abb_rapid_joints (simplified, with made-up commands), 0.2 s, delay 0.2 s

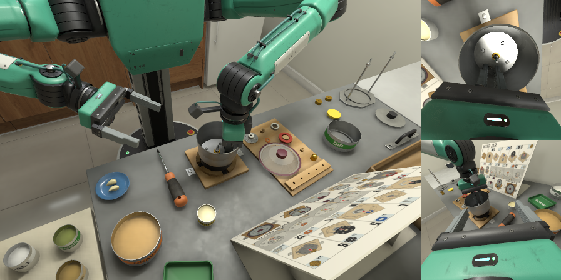R joints 127 72 -136 138 1 -13 -89, 510 -167 182, 63 73 -26, 76 -65 0, 110. L joints 107 18 -110 94 106 -75 132, 579 23 71, 0 0 -100, -87 49 0, 15. Torso joints 541. Base. Camera 906 -230 550, -58 35 -74, 46 89 6
T_ROB_R: MoveAbsJ [127.0,71.6,-135.7,138.3,1.4,-12.7,-88.6], v10, fine, tool0;
T_ROB_R: g_MoveTo 110.0;
T_ROB_L: MoveAbsJ [107.4,18.2,-109.6,94.3,105.7,-75.4,132.0], v10, fine, tool0;
T_ROB_L: g_MoveTo 14.8;
Set_torso [540.8];
Set_base [0.0,0.0,0.0];

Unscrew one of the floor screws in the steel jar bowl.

T_ROB_R: MoveAbsJ [127.3,71.5,-135.9,138.3,1.6,-12.6,-88.7], v10, fine, tool0;
T_ROB_L: MoveAbsJ [104.9,19.1,-105.7,94.3,103.1,-78.5,86.4], v80, fine, tool0;
Set_torso [539.8];
Set_base [0.0,0.1,0.0];
